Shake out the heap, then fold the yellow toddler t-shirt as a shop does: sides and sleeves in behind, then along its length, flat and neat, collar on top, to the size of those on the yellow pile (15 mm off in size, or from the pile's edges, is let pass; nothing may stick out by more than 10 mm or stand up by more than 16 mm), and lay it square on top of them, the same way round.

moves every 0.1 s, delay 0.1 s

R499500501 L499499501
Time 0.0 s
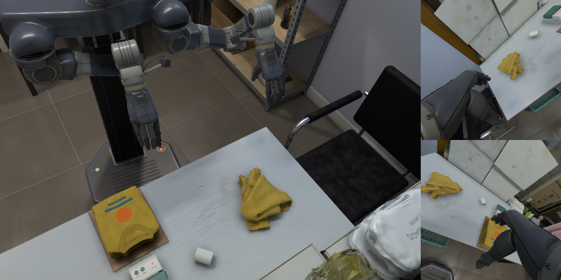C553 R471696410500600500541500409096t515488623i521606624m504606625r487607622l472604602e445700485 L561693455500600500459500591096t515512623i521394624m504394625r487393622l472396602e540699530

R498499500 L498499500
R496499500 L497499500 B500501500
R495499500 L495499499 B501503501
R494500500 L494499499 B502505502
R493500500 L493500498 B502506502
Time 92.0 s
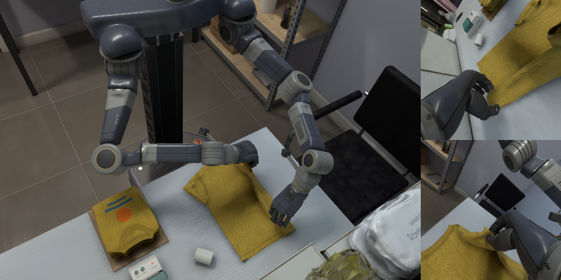C553 R550737414517598511582479553000t515545622i517560626m504556625r488551622l472553609e445704387 L580747368522597498581483556039t515480624i521426625m504426625r487426622l472423609e589691458

R519496512496503506500
R519498512496503506500
R517499510497502505500
R514499509498501504500
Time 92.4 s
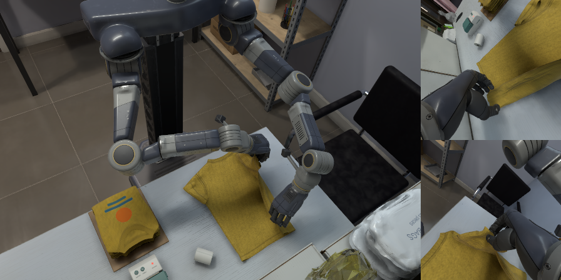C553 R558736418507600504586492550000t515545622i517560626m504556625r488551622l472553609e458695384 L580747368522597498581483556039t515480624i521426625m504426625r487426622l472423609e589691458

R508499505498501502500
hold
hold
hold
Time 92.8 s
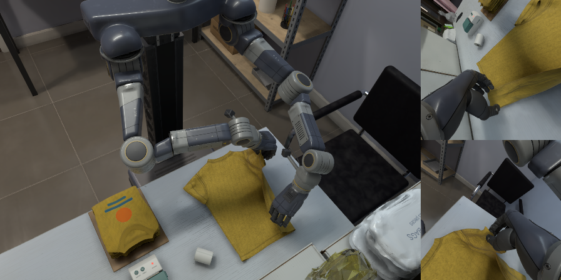C553 R562735420503600501587497549000t515545622i517560626m504556625r488551622l472553609e465692384 L580747368522597498581483556039t515480624i521426625m504426625r487426622l472423609e589691458

hold
R499500501
hold
R498500500
hold
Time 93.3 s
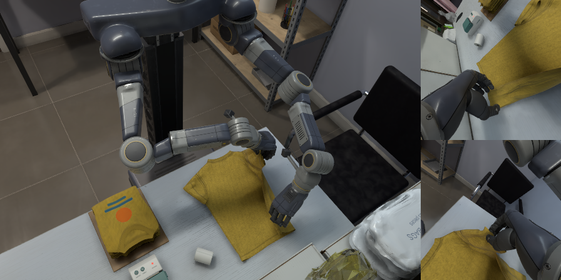C553 R562736420504600501587496549000t515545622i517560626m504556625r488551622l472553609e464693384 L580747368522597498581483556039t515480624i521426625m504426625r487426622l472423609e589691458

hold
hold
hold
hold
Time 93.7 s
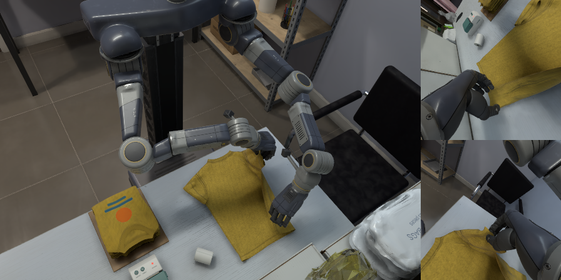C553 R562736420504600501587496549000t515545622i517560626m504556625r488551622l472553609e464693384 L580747368522597498581483556039t515480624i521426625m504426625r487426622l472423609e589691458

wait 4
R499502501501500499500
R497505500502499497500
R496507499503498496500e489511502
R495508499503498495500e487511502
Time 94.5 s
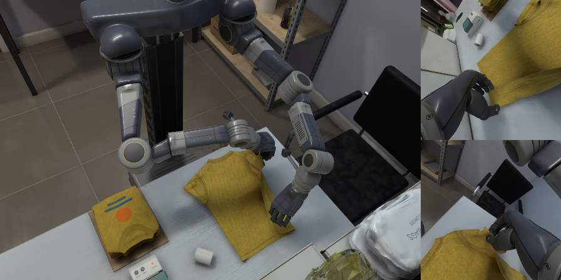C553 R561737420506600503587494549000t515545622i517560626m504556625r488551622l472553609e462695385 L580747368522597498581483556039t515480624i521426625m504426625r487426622l472423609e589691458

R493509498504499494500
R492510498504498494500
R491510497504498493500
R490511496504498493500
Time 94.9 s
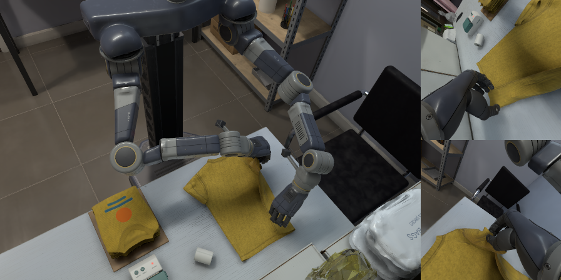C553 R559741419514599509584484551000t515545622i517560626m504556625r488551622l472553609e456701386 L580747368522597498581483556039t515480624i521426625m504426625r487426622l472423609e589691458

R488512494505497493500
R486512493505497493500
R485512493504497493500
R485513493504497493500
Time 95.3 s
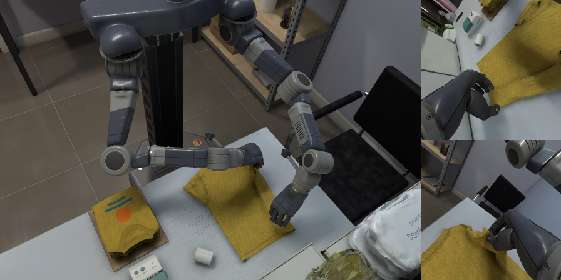C553 R555746417524596517580471553000t515545622i517560626m504556625r488551622l472553609e446712392 L580747368522597498581483556039t515480624i521426625m504426625r487426622l472423609e589691458

R485513493505497493500t504526486
R485512493504497494500
R486511493503497495500e491510510
R487510493503497496500e493507508
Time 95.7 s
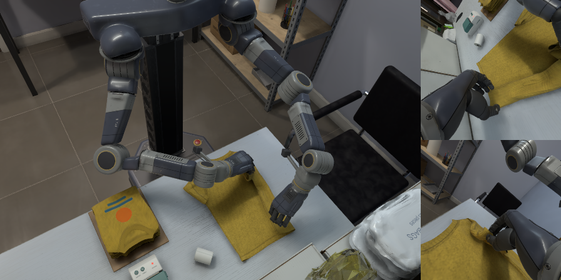C553 R549751414532592524574460553000t515546622i517560626m504556625r488551622l472553609e439720399 L580747368522597498581483556039t515480624i521426625m504426625r487426622l472423609e589691458

R488509494503498496500e495507508
R490507495503498497500
R494504498
R498501500
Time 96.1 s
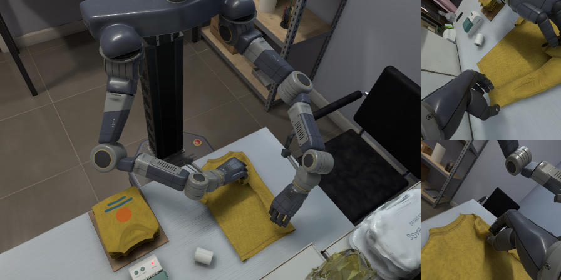C553 R544756410538588530569452554000t515546622i517560626m504556625r488551622l472553609e436724403 L580747368522597498581483556039t515480624i521426625m504426625r487426622l472423609e589691458

hold
hold
R497500499500500499500
R495500497500500498500
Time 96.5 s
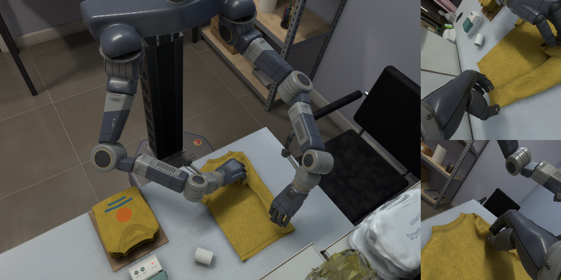C553 R543756410538587531569452554000t515546622i517560626m504556625r488551622l472553609e436724403 L580747368522597498581483556039t515480624i521426625m504426625r487426622l472423609e589691458

R496500497
R497500499t504525486
R498499500t503518491i503482493m501493497r500502500l500502500
Rt501501499i503491497m500499499r500507500l500506500
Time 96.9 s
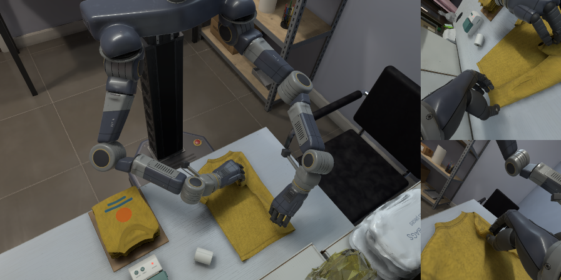C553 R542756409539587531568450554000t515546622i517560626m504556625r488551622l472553609e435724404 L580747368522597498581483556039t515480624i521426625m504426625r487426622l472423609e589691458

R498498500t499488502i503500499m500505500r500507499l500506500
Ri502500499m500504500r500507500l500506500
R497498499t499484502i502507500m500509500r500509500l500509500
R496498499t500493501i501504501m500504500r500505501l500506500
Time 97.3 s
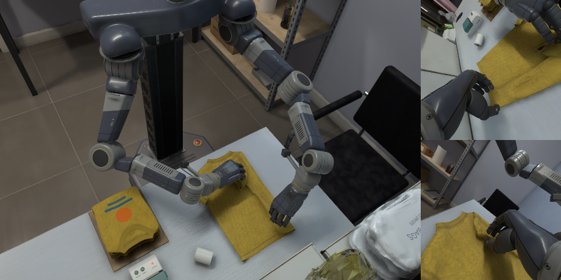C553 R541756409539587531568450554010t515535624i521560625m504560625r488559621l472561609e434724404 L580747368522597498581483556039t515480624i521426625m504426625r487426622l472423609e589691458

R493498497t500493500i500506500m500506500r500507500l500508500
R490497496t500498500m500502500r500504500l500504500
R488496494499501502500t500496500i500505500m500504500r500505500l500505500
R486494493497502505500i500503500m500503500
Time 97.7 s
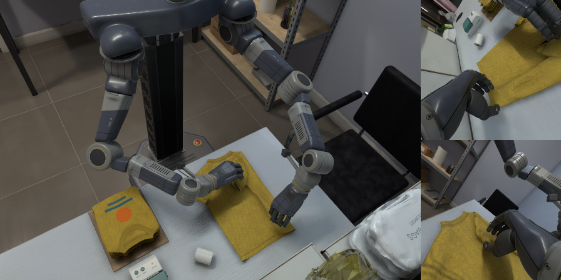C553 R538755407539587530568451554024t515527625i521566625m504566625r488567622l472569609e432724405 L580747368522597498581483556039t515480624i521426625m504426625r487426622l472423609e589691458

R485489493494504508500t500496500i500504500m500504500r500504500l500504500e487485490
R486483493493504510500
R489477494492504511500t500496500i500504500m500504500r500504500l500504500
R492474496492504510500
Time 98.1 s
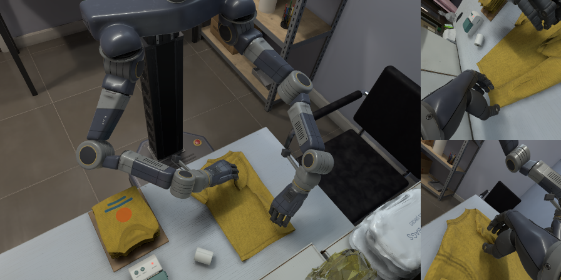C553 R531750403529594520577465554033t515523625i521571625m504571625r488571622l472573609e427718401 L580747368522597498581483556039t515480624i521426625m504426625r487426622l472423609e589691458

R495482499496503506500 L500499501
R498493501499501502500
R500499501
hold
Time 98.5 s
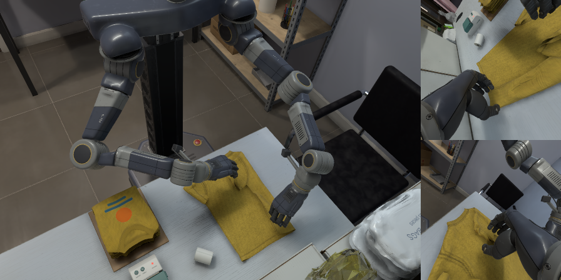C553 R529744401522597514581474553037t515521625i521573625m504573625r488573622l472576609e425712396 L580747368522597498581483556039t515480624i521426625m504426625r487426622l472423609e589691458

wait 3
R500499501
hold
hold
R504499504498500503500
R509499508497501506500t500499500r500501500e511487487
R512499510496501507500
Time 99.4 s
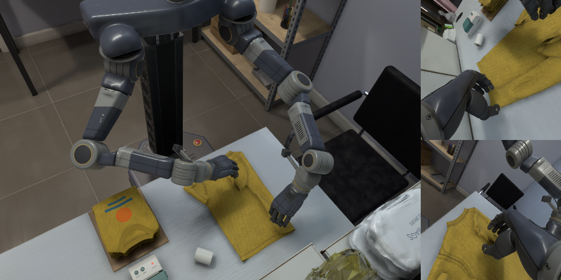C553 R530744402520597513581476553037t515521625i521573625m504573625r488574622l472576609e426711395 L580747368522597498581483556039t515480624i521426625m504426625r487426622l472423609e589691458

R513500511494501508500t500499500i500501500m500501500l500501500
R513500512493501510500
R513500512494501511500t500499500i500501500m500501500r500501500l500502500
R513501512494502512500m500501500l500501500
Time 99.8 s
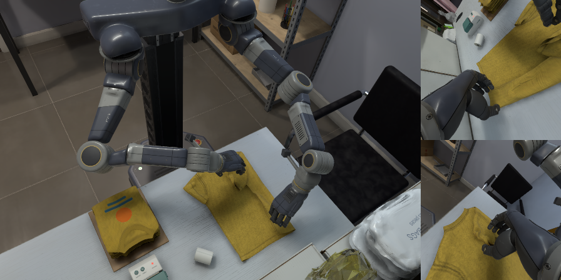C553 R535744406507600505584491553039t515520625i521574625m504574625r488574622l472576609e434703388 L580747368522597498581483556039t515480624i521426625m504426625r487426622l472423609e589691458

R513502511493502512500t500498500i500501500m500501500r500501500l500501500
R511503510492501512500r500501500e535477490
R509503508492501512500i500501500m500501500r500501500l500501500
R507503506492502511500
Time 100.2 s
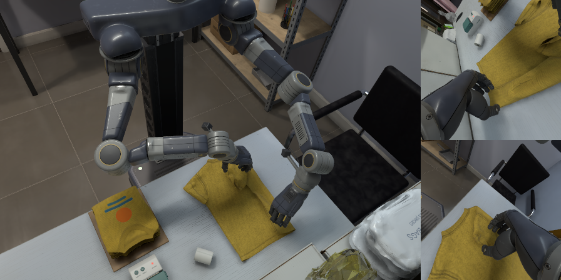C553 R540745410489599494585513551041t515518625i521575625m504575625r488576622l472577610e449694383 L580747368522597498581483556039t515480624i521426625m504426625r487426622l472423609e589691458

R505505505493502511500i500501500m500501500r500501500
R503507503495501509500
R501510502496501506500
R500516501
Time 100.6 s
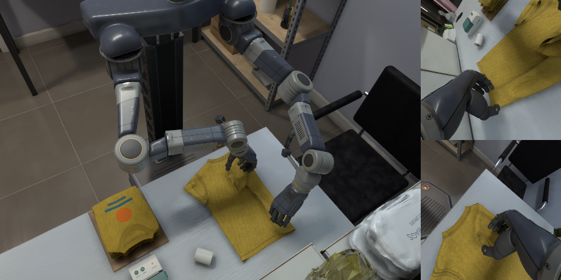C553 R542747411472595485582532547043t515518625i521576625m504576625r488577622l472578610e462688383 L580747368522597498581483556039t515480624i521426625m504426625r487426622l472423609e589691458

R499519501
R499513501
R499504501500499500500
hold
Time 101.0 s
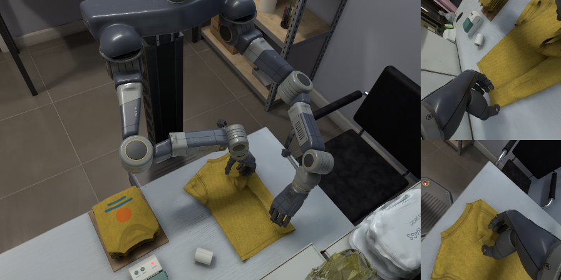C553 R542754412470594483582534546043t515518625i521576625m504576625r487577622l472578610e463691384 L580747368522597498581483556039t515480624i521426625m504426625r487426622l472423609e589691458

hold
R498501500
R496503499500501499500e496499499
R494502498
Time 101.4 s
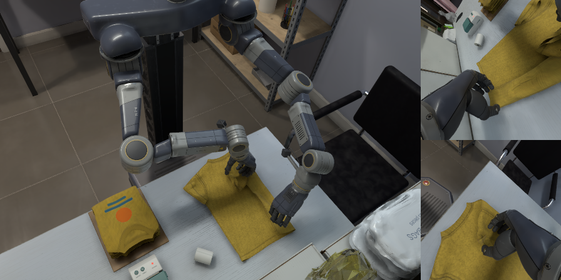C553 R542754411470594483582535546043t515518625i521576625m504576625r487577622l472578610e463691384 L580747368522597498581483556039t515480624i521426625m504426625r487426622l472423609e589691458

R493500496
R491500496
R490500496
R490499495
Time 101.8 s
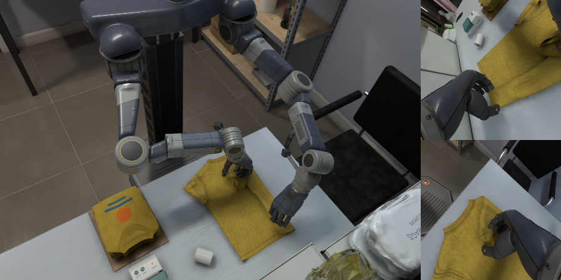C553 R539755410471594483582534546043t515518625i521576625m504576625r487577622l472578610e460691383 L580747368522597498581483556039t515480624i521426625m504426625r487426622l472423609e589691458

R490499494
R490500494
R490500495
R489499496
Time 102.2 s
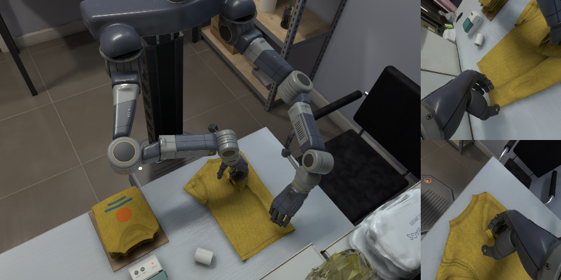C553 R535755407471594483582534546043t515518625i521576625m504576625r487577622l472578610e455691383 L580747368522597498581483556039t515480624i521426625m504426625r487426622l472423609e589691458

R489499496
R490499496
R490499495
R490499495e492497499
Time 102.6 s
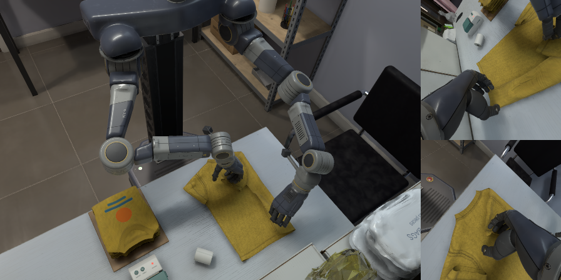C553 R530755405471594483582534546043t515518625i521576625m504576625r487577622l472578610e450692382 L580747368522597498581483556039t515480624i521426625m504426625r487426622l472423609e589691458

R489497496e492496499
R490494496e491496499
R490491495
R491486495
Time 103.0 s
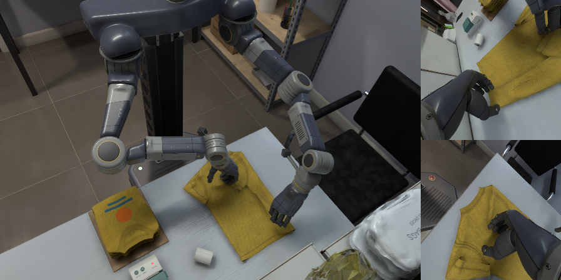C553 R526754402471594483582534546043t515518625i521576625m504576625r487577622l472578610e445690382 L580747368522597498581483556039t515480624i521426625m504426625r487426622l472423609e589691458

R492482496
R494479498
R495479499
R497487500
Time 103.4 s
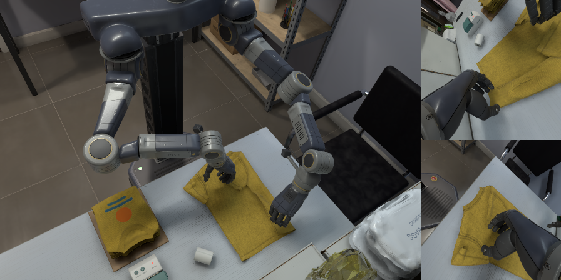C553 R522747400471594483582534546043t515518625i521576625m504576625r487577622l472578610e441687381 L580747368522597498581483556039t515480624i521426625m504426625r487426622l472423609e589691458

R499496500
hold
hold
R487502499499497502500
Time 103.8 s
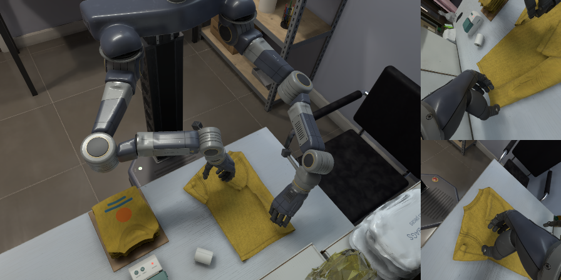C553 R522743400471594483582534546043t515518625i521576625m504576625r487577622l472578610e441686381 L580747368522597498581483556039t515480624i521426625m504426625r487426622l472423609e589691458

R474506498498493503500e483498502
R471512497498491504500e481497502
R474517497498491504500
R482521497498494503500
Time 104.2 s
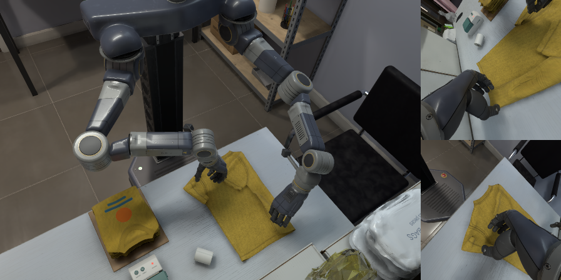C553 R513746399469592478577538552043t515518625i521576625m504576625r487577622l472578610e435685382 L580747368522597498581483556039t515480624i521426625m504426625r487426622l472423609e589691458

R490521498
R496513500
R499504501
R500500501
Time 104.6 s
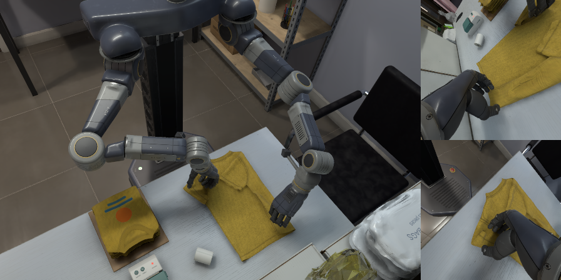C553 R508754397467591475573541555043t515518625i521576625m504576625r487577622l472578610e432688383 L580747368522597498581483556039t515480624i521426625m504426625r487426622l472423609e589691458

hold
hold
R498501500
R496503498
R494502496
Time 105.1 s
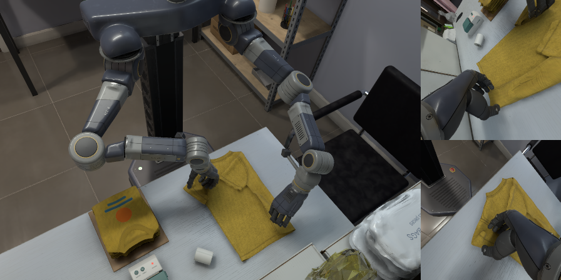C553 R508755397467591475573541555043t515518625i521576625m504576625r487577622l472578610e431688383 L580747368522597498581483556039t515480624i521426625m504426625r487426622l472423609e589691458

R492500495
R490499494
R489499492
R489499491
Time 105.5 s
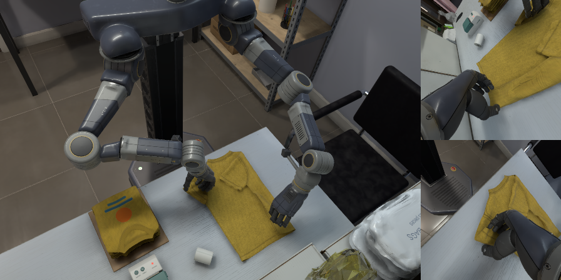C553 R504755394468591475573541555043t515518625i521576625m504576625r487577622l472578610e428688384 L580747368522597498581483556039t515480624i521426625m504426625r487426622l472423609e589691458

R488499491
R488500492e492495502
R489500492e491496502
R489500491
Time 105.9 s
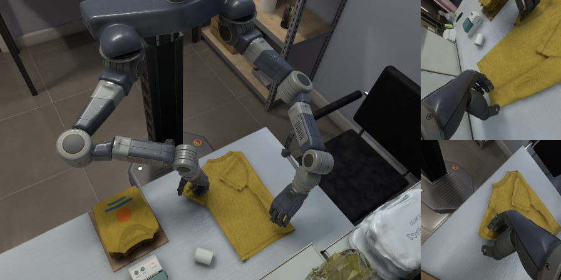C553 R499755390467591475573541555043t515518625i521576625m504576625r487577622l472578610e423687386 L580747368522597498581483556039t515480624i521426625m504426625r487426622l472423609e589691458

R488500491
R489499491
R489499491
R489499491
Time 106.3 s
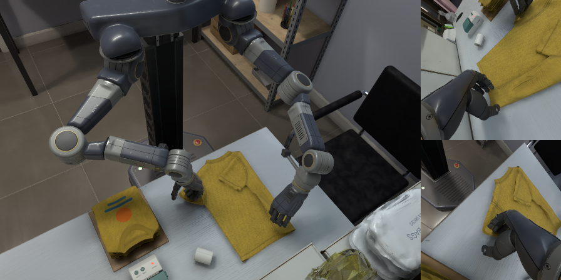C553 R494755386468591475573541555043t515518625i521576625m504576625r487577622l472578610e418687387 L580747368522597498581483556039t515480624i521426625m504426625r487426622l472423609e589691458

R489499492
R489499491
R489498491
R490495492
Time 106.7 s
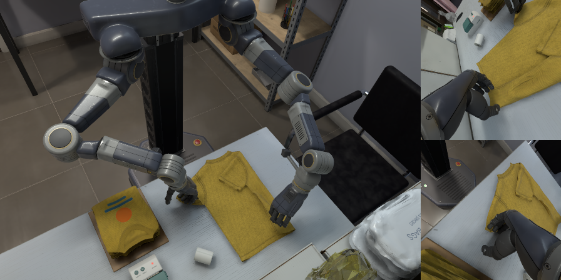C553 R489755381468591475573541555043t515518625i521576625m504576625r487577622l472578610e414687389 L580747368522597498581483556039t515480624i521426625m504426625r487426622l472423609e589691458

R493490492e497492500
R498484492e501489497
R504479492e505490495
R512475493e513488491
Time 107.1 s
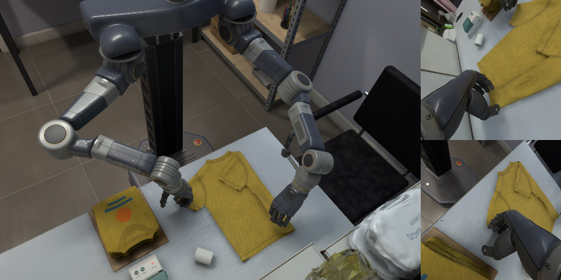C553 R486751377468591475573541555043t515518625i521576625m504576625r488577622l472578610e412684390 L580747368522597498581483556039t515480624i521426625m504426625r487426622l472423609e589691458

R516474494e518487489
R511483497500500500500
R504494500
hold
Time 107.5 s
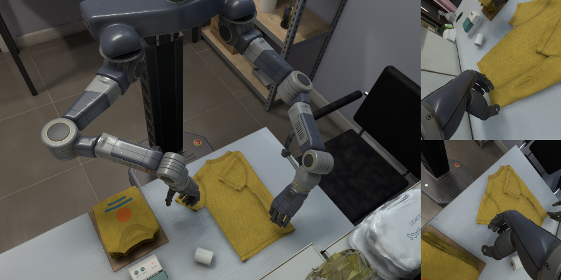C553 R492742374467591475573541555043t515518625i521576625m504576625r487577622l472578610e417679387 L580747368522597498581483556039t515480624i521426625m504426625r487426622l472423609e589691458

hold
R504499499501500499500 L496496509500499501500
R508497496501500498500 L493493517500499502500t500501500r500499500
R510496494501501497500 L491492521500498502500
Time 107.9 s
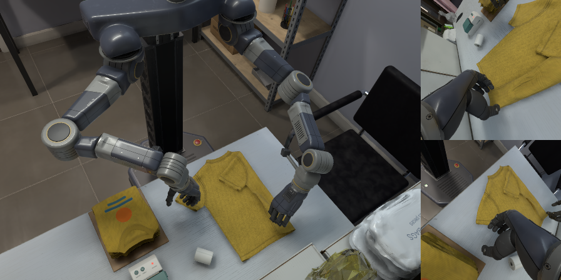C553 R492742374468592476573540556043t515518625i521576625m504576625r488577622l472578610e417679386 L579746369522598498581483557039t515480624i521426625m504426625r487426622l472423609e590692459

R511496493501502496500i500499500m500499500r500499500 L488491523501497503500
R513496492501501496500 L486490524501497503500e513503519
R514496491501501496500t500502500l500499500 L485489524500497503500i500499500m500499500
R515496491501502496500t500501500 L483490525500496503500
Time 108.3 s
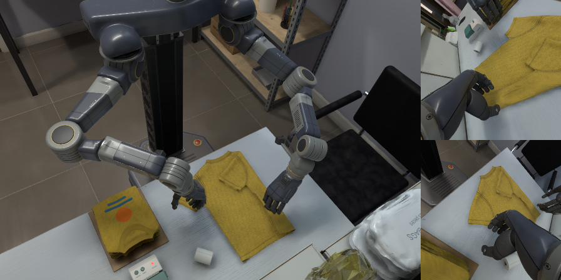C553 R498740371473594478576535555042t515518625i521575625m504576625r488576622l472578610e420681385 L574742378518598499579486560040t515481624i521426625m504426625r487425622l472423609e596694468

R516496490502502495500t500501500r500499500 L481491525501496504500t500501500l500499500
R517496489502502494500i500499500m500499500e512502496 L480493524501496504500
R518497489502502494500t500501500r500499500l500499500 L478495522501496504500
R519498488501502494500m500499500r500499500 L475497521501498504500e503505511
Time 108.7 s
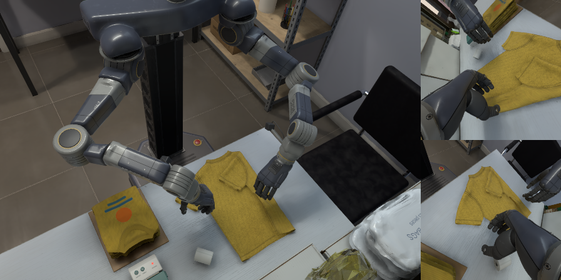C553 R505739366479596482580527554041t515519625i521575625m504575625r488575622l472577610e425682384 L565738389513599500576490564041t515481624i521425625m504425625r487425622l472423609e600697477

R520498488501502494500t500501500r500499500 L471499519500499503500e501504507
R520498487502502494500i500499500m500499500 L464500516500500503500
R520499487502502494500t500501500r500499500l500499500 L458500514501500503500
R521500487502502494500i500499500m500499500 L455499510501500503500
